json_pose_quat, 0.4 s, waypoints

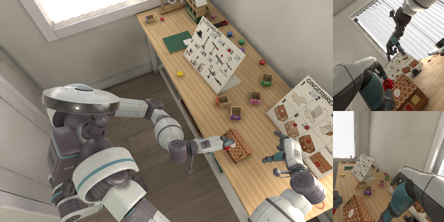R 756 -433 978, 2 53 -85, 84 45 30, 79, tips 21 -9 153, 21 125 154, 9 54 93. L 627 -297 901, 71 -9 -70, -65 31 -70, 18, tips 25 -32 133, 25 -85 135, 9 -56 79. Base. Camera 236 -542 1915, 21 48 -85, 85 -53 -9
{"right": {"position": [0.756, -0.433, 0.978], "rotation": [0.124, -0.462, -0.843, -0.246], "gripper": 0.079, "thumb": [0.021, -0.009, 0.153], "index": [0.021, 0.125, 0.154], "middle": [0.009, 0.054, 0.093]}, "left": {"position": [0.627, -0.297, 0.901], "rotation": [0.290, -0.525, 0.757, -0.259], "gripper": 0.018, "thumb": [0.025, -0.032, 0.133], "index": [0.025, -0.085, 0.135], "middle": [0.009, -0.056, 0.079]}, "base": [0.000, 0.000, 0.000]}

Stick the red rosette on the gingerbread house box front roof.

{"right": {"thumb": [0.022, -0.010, 0.153], "index": [0.021, 0.125, 0.155], "middle": [0.009, 0.054, 0.094]}, "left": {"position": [0.639, -0.298, 0.887], "gripper": 0.003, "thumb": [0.026, -0.040, 0.131], "index": [0.027, -0.077, 0.132], "middle": [0.009, -0.055, 0.079]}}
